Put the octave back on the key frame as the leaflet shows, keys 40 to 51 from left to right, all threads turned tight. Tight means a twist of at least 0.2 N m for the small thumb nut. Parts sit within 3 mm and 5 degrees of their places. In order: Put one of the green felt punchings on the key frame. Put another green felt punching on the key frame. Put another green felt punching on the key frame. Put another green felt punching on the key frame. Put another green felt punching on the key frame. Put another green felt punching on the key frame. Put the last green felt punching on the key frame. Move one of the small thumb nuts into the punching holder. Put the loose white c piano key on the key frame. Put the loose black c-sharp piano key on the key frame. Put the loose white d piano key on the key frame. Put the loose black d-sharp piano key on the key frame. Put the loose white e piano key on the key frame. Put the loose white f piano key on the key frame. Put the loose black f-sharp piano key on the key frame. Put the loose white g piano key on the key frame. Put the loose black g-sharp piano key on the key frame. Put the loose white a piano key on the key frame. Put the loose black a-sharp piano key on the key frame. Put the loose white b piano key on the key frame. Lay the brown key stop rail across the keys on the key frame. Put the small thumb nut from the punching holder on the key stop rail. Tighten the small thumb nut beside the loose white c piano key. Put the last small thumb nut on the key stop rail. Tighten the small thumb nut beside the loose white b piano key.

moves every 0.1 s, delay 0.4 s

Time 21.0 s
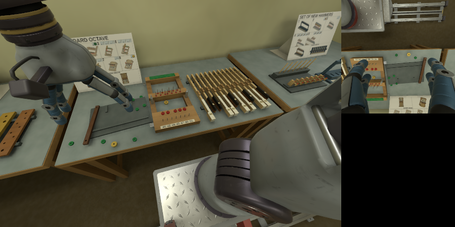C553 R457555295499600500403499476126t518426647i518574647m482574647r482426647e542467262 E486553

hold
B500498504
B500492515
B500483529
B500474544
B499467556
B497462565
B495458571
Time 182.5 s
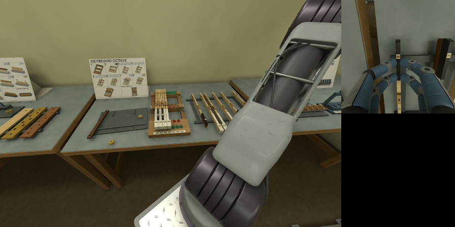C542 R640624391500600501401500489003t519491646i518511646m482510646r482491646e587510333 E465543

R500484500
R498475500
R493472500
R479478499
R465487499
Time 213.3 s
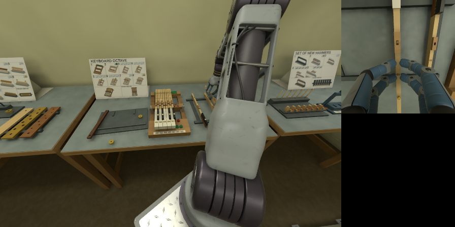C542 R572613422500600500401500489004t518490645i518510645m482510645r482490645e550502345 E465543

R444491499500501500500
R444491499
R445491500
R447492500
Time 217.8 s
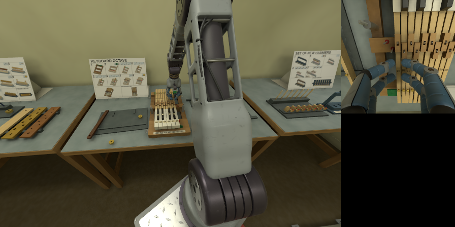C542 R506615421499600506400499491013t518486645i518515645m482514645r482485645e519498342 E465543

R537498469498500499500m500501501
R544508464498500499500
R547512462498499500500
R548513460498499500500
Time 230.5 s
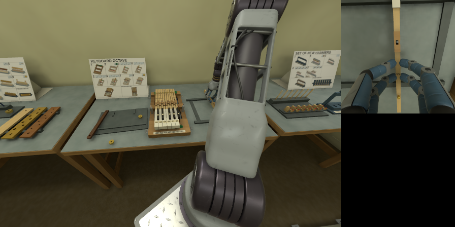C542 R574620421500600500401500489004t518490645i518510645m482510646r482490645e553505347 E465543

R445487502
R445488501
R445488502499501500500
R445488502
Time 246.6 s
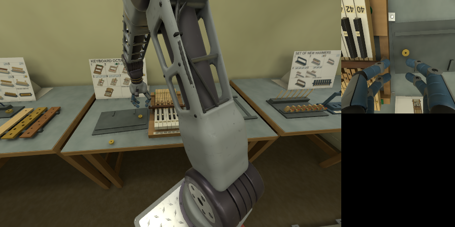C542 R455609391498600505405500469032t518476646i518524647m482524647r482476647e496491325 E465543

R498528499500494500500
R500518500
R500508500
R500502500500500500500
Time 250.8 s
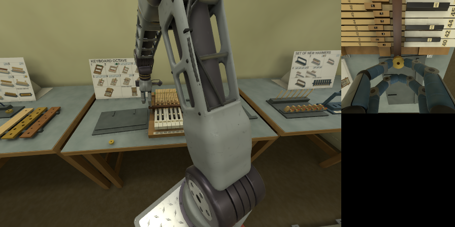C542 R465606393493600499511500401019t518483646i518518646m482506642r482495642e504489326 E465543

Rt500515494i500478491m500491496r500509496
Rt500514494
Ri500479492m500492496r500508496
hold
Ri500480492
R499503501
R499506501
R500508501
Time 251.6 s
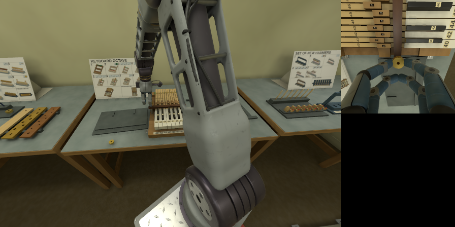C542 R465607393493600499511500401019t518483646i518518646m482506643r482495643e503489326 E465543

R500507500
R500507500
R500506500
hold
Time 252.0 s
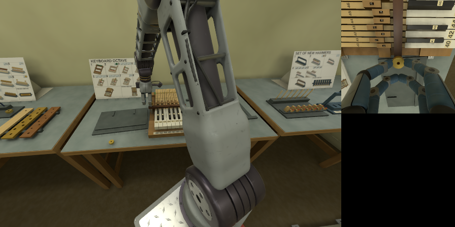C542 R465609394493600499511500401019t518483646i518519646m482506643r482495643e503490327 E465543

hold
R500501503500524500500
R501501507500549500500
R503501508500559500500
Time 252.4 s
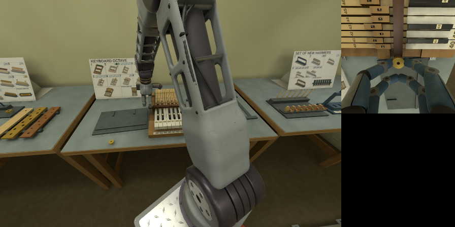C542 R465612394493600499511500401019t518483646i518519646m482506643r482495643e502491329 E465543

R504501508500560500500i500478492
R506501506500561500500
R507501505501561500500
R507501503501559500500
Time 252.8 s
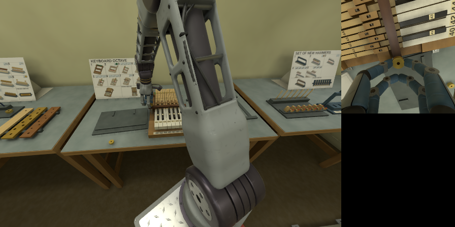C542 R465612395493600502478500402019t518483646i518519646m482506643r482495643e502491329 E465543

R508501501500558500500
R508501500500559500500
R508501498500560499500
R507501496500560499500
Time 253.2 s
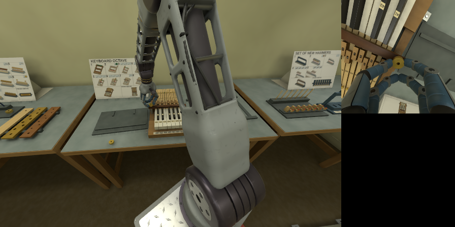C542 R468612398497600506411500455019t518483646i518519647m482506643r482495643e503491329 E465543

R506501495500560500500
R505501493501560500500
R503501492501560499500t500516494m500491496r500509496
R501501491500560499500
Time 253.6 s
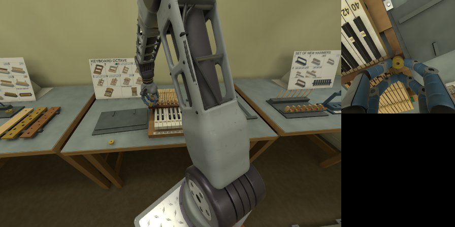C542 R471612398502600506408500538019t518482646i518518646m482506643r482495643e503491329 E465543

R500501491500561500500
R498501492500561500500
R496501492500560500500
R494501493500560500500
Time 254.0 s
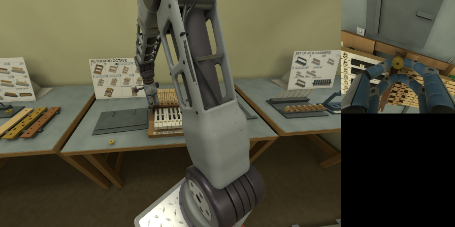C542 R474612396507600502470500595019t518482646i518518647m482506643r482495643e502491329 E465543

R493501495500560499500t501514494i500480492m500492496r500508496
R491501497500561499500i499481492r500507496
R491501498500561500500t501514495m500493497r500507497
R491501500501560500500i499481492
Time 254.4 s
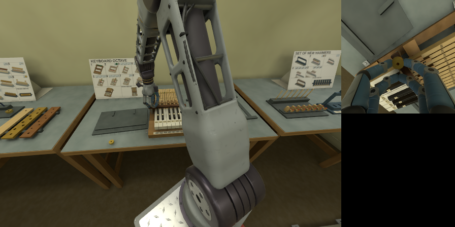C542 R473612392505600496554500584019t518483646i518518647m482506643r482495643e503491329 E465543

R491501502500560500500t500511496i499483494m500494497r500506497
R491501504500560500500t500504498i500494498m500498499r500503499
R493501505500558500500t500499500i500500501m500501500r500500499
R496501504500538500500i500501500r500499500
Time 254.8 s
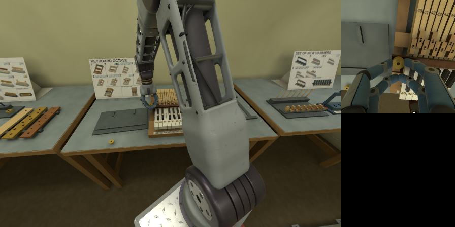C542 R470612390501600493599500512019t518483646i518518647m482506643r482495643e502491329 E465543

R498501502500515500500t500499500r500499500
Rt500499500i500500499m500501500r500499500
R500500500500497500500t500497500i500502500m500502500r500497500
R503500498500477500500t500494500i500505500m500509501r500491501
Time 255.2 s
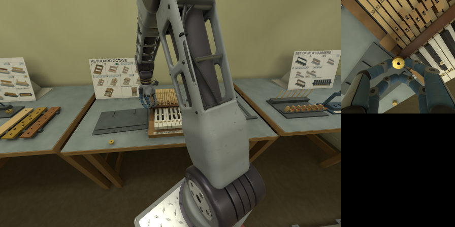C542 R466612391495600495573500432021t518482646i518520647m482507643r482494643e502491329 E465543

R506499496500454500500t500496500m500512502r500487502
R508499496500442500500i500502500m500512503r500488503
R509499497500440500500i500499499r500491502
R508500499499439500500m500505502r500495502
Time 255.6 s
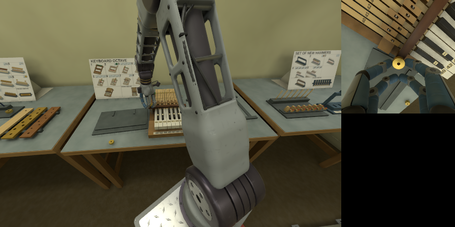C542 R466612392495600495565500424025t518480646i518522647m482509643r482492643e502491329 E465543

R508500501499439500500
R508500504499439501500i500499500
R507499505500439501500r500499500
R505500507500439500500
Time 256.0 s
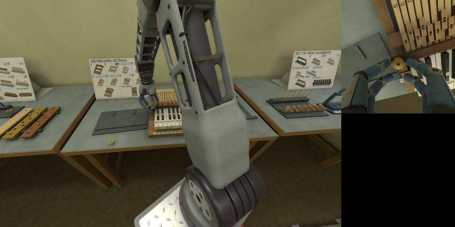C542 R469612390499600494599500489033t518476646i518525647m482521646r482480646e502491328 E465543

R504500507500439500500
R503500508500439500500
R501500508500439500500
R498501508500439500500
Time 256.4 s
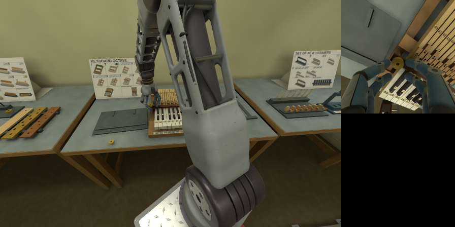C542 R473612392505600496562500579031t518476646i518524646m482523647r482477647e502491329 E465543

R496500508499439500500
R495500507500439500500
R494500506500439500500
R493500504500440500500
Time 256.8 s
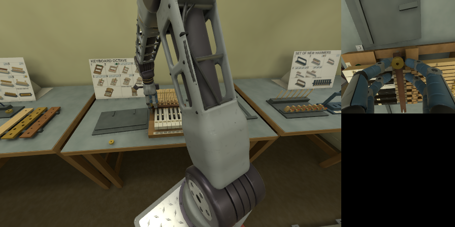C542 R474612395507600501488500599031t518476646i518523646m482523647r482476646e502491329 E465543

R492500503499442500500
R492500500499442500500
R492500499500442501500
R493500497500442501500
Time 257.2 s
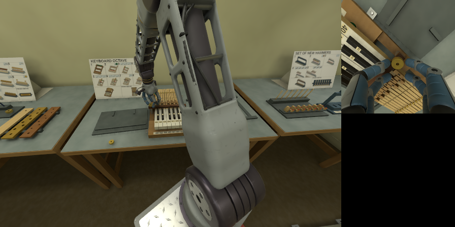C542 R472612398504600506415500552031t518476646i518523646m482523647r482476646e502491329 E465543

R494500496500442500500
R494500494500442500500
R495500493500442500500
R497500492499441500500t500503500i500497500m500496500r500503500
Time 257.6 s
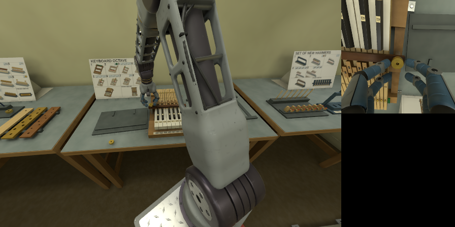C542 R468612398498600507405500470031t518476646i518523646m482523647r482476646e502491329 E465543

R499500492499440500500t500505500i500496500m500495500r500505500
R500500494500453501500i500496500m500495500
R500500497500476501500t500505500i500496500m500496500r500505500
Rt500503499i500494498m500494498r500505498
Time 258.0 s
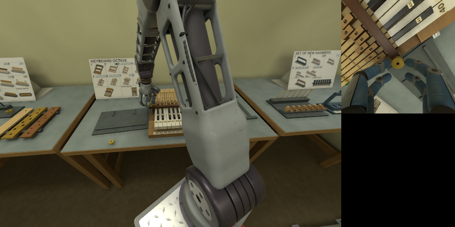C542 R466612396494600503460500408031t518476646i518523646m482523647r482476646e502491328 E465543

R500500500t500511495i500482493m500482492r500517493
Rt500519491i500471486m500473486r500526487
R500500502500514500500t500518492i500473488m500479489r500521490
R500500505500537499500t500518493i500473488m500486494r500514494
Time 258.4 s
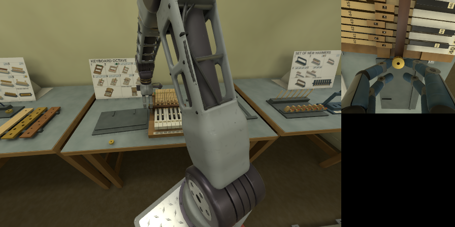C542 R465612393493600498523500403023t518481647i518520647m482518647r482481646e502491329 E465543

R501499508500553499500i500474489m500487495r500513495
R502499508500558500500t501517493i500475489m500488495r500512495
R504500507501559500500t501515494i500478491m500490496r500510496
R505500506501559499500t500513495i500481493m500493497r500507497
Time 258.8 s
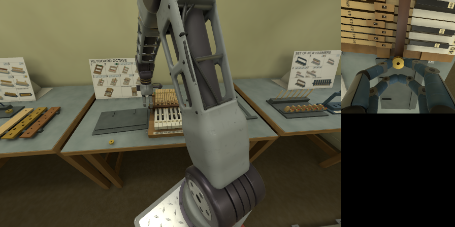C542 R465612393493600499516500401019t518483646i518518646m482505641r482494641e503491329 E465543

R506500505500558499500t500510496i500484494m500497498r500503498
R507500503500558500500t500509497i500486495m500498499r500502499
R508500502500558500500t500508497i500489496m500501500r500500499
R508500500500558500500i500488496m500499500r500501500
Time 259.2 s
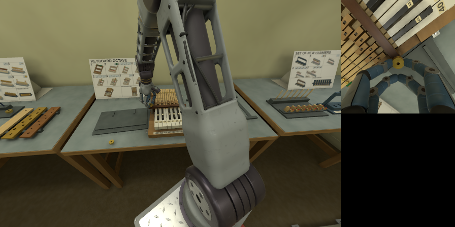C542 R466612397494600504439500420019t519483646i518518646m482505642r482494642e502491329 E465543

R508500498500559500500
R507500496501560500500t500510496i500487496m500497499r500503499
R506500495500561500500
R505500494500561500500
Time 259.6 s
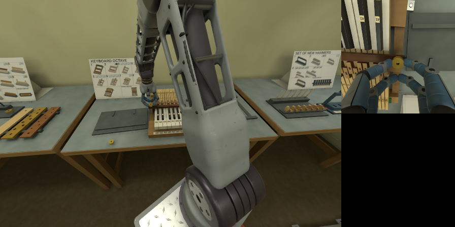C542 R469612399499600507400500493020t518482646i518518646m482506643r482492643e502491329 E465543

R504500493500561499500t500510497m500498499r500502499
R501500491500561499500
R499500491500562500500
R498500492500562500500t501509497i500489497m500499500r500501500
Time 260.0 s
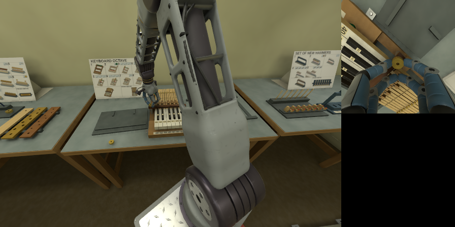C542 R473612397505600505431500572020t518482646i518518646m482506643r482492643e502491329 E465543

R496500493501561500500t501508497i500490496m500501500r500499500
R494500494501561500500t501507498i500492498m500502501r500498501
R493500495500561500500t500506498i500493498m500503501r500498501
R492500497500561500500r500498501
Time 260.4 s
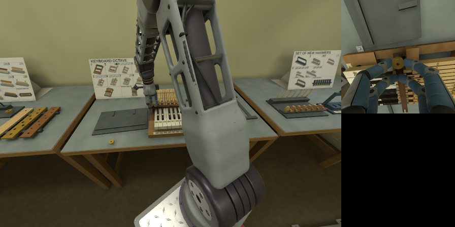C542 R474612394507600499513500599020t518482647i518518646m482506643r482492643e502491329 E465543

R491500498500561500500t500505498
R491500500501561500500m500502500r500498500
R491500502501562500500t500503499i500495498m500501500r500499500
R492500504500561500500t500501500i500498500m500499500r500501500
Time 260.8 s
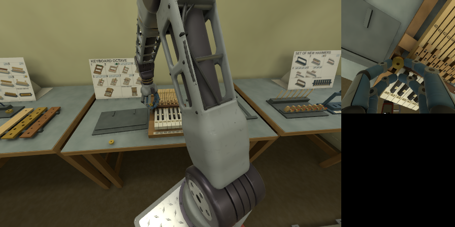C542 R472612390504600494586500552021t518482647i518519647m482507643r482491644e502491329 E465543

R494500505500555500500t500499500i500501500m500499500r500501500
R496500503500534500500m500501500r500499500
R499500500500507500500t500499500
R503501498500475500500t500499500i500501500m500502500r500498500
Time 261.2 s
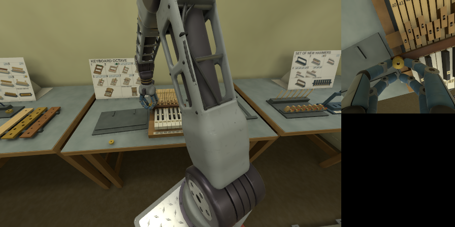C542 R468612390498600494594500465021t518482646i518519647m482509644r482489644e502491329 E465543

R506500496500451500500t500497500i500503500m500504500r500496500
R508500496500440500500t500495500i500505499m500509501r500492501
R508500498500439500500t500497500i500503499m500511502r500491502
R508500500499439500500t501499500i500500499m500509502r500492502
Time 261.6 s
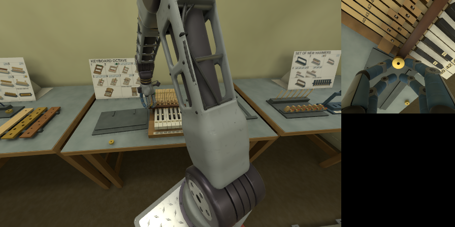C542 R466612391495600495566500425025t518480647i518521647m482510644r482489644e502491329 E465543

R508500502499439500500i500499500m500506502
R508500504500439500500r500497501
R507500505500439500500m500502501
R505500506499439500500
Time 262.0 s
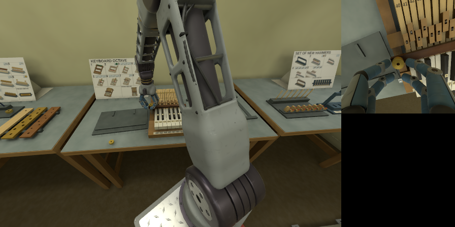C542 R469612390500600494600500494032t518476647i518525646m482517645r482482645e502491329 E465543

R504500507499439500500m500501500r500499500
R502500508500439501500
R500500509500439501500
R498500509500439500500
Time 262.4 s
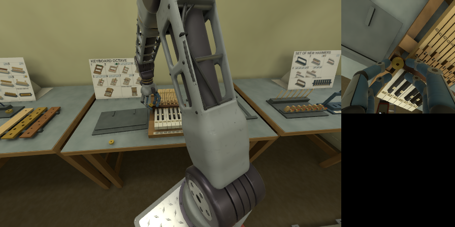C542 R473612391505600496567500574031t519477647i518524646m482522647r482477646e502491329 E465543

R497500508500439500500
R495500506500439500500
R494500505500439500500
R492500504500440500500
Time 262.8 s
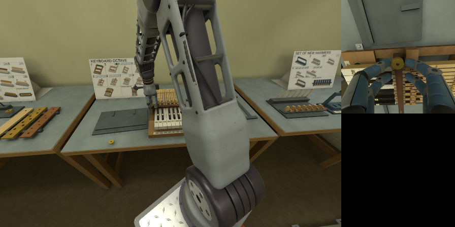C542 R474612395506600501484500599031t519477647i518524646m482523647r482477647e502491329 E465543

R492500502500442500500
R492500500500442500500
R492500498499442500500
R493500497499442500500
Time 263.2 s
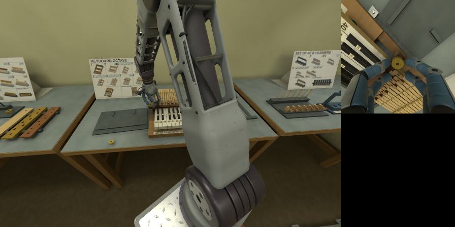C542 R472612398503600506413500549031t519477647i518524646m482523647r482477647e502491329 E465543

R493500496500442500500
R495500494500442501500
R496500493499442501500t500501500m500499500r500501500
R498500492500441500500t500505500i500496500m500496500r500504500
